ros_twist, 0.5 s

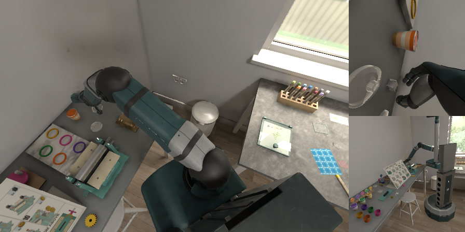R 755 313 898, 74 -24 -63, 31 95 1, 36, tips 15 21 124, 23 72 125, 7 73 125. Base. Head -28 58. Camera 1 141 1618, 47 -25 -85, -47 -88 0

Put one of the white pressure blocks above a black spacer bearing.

twist: {linear: {x: -0.001, y: 0.003, z: -0.002}, angular: {x: 0.00, y: 0.00, z: 0.01}}
gripper: {position: 0.036}
thumb: {thumb_x: 0.000, thumb_y: 0.000, thumb_z: 0.000}
index: {index_x: 0.000, index_y: 0.000, index_z: 0.000}
middle: {middle_x: 0.000, middle_y: 0.000, middle_z: 0.000}
cmd_vel: {linear: {x: 0.000, y: 0.000}, angular: {z: 0.000}}
head: {pan: 0.00, tilt: 0.00}
